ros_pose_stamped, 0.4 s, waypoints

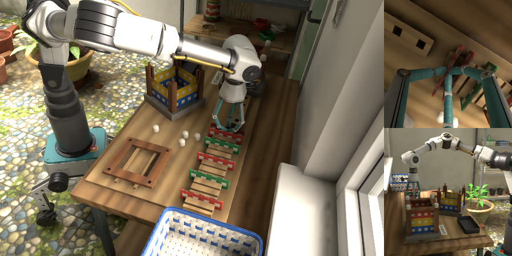R 619 -458 825, 3 5 -100, -50 -86 -6, 0, tips 0 -9 199, 5 3 199, -4 3 199. Base. Camera 330 -1150 1481, 17 73 -67, 98 -19 5
pose: {position: {x: 0.6190, y: -0.4580, z: 0.8253}, orientation: {x: -0.965, y: 0.261, z: -0.010, w: 0.028}}
gripper: {position: 0.0003}
thumb: {thumb_x: 0.0000, thumb_y: -0.0091, thumb_z: 0.1986}
index: {index_x: 0.0048, index_y: 0.0031, index_z: 0.1985}
middle: {middle_x: -0.0038, middle_y: 0.0030, middle_z: 0.1989}
base: {forward: 0.0000, left: 0.0000, turn_left: 0.000}

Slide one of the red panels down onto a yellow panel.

pose: {position: {x: 0.6188, y: -0.4582, z: 0.8499}, orientation: {x: -0.965, y: 0.261, z: -0.010, w: 0.028}}
gripper: {position: 0.0066}
thumb: {thumb_x: 0.0000, thumb_y: 0.0037, thumb_z: 0.1941}
index: {index_x: -0.0102, index_y: -0.0064, index_z: 0.1918}
middle: {middle_x: 0.0116, middle_y: -0.0068, middle_z: 0.1913}
base: {forward: 0.0001, left: 0.0000, turn_left: 0.000}
